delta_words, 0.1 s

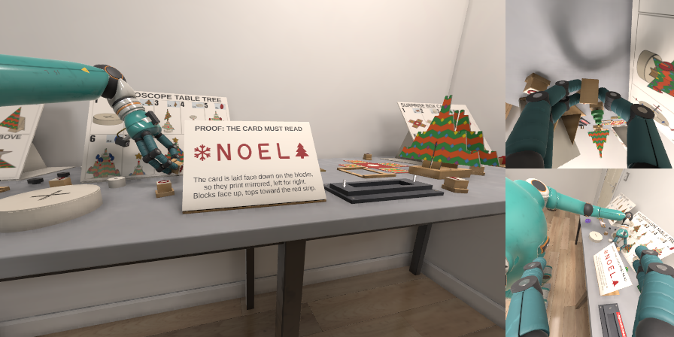R 207 -219 158, -92 40 4, -9 -30 95, 126, tips 0 -75 146, 12 74 147, -12 74 147. L -208 82 434, 55 84 4, 5 -8 99, 20, tips 0 18 144, 12 -19 146, -12 -19 146. Base. Camera 130, 0 21 98, 100 0 0

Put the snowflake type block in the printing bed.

R right 0 L down 5 near 2 tipnear 5 tipright 5 close 15t500494498i500504499m500504498
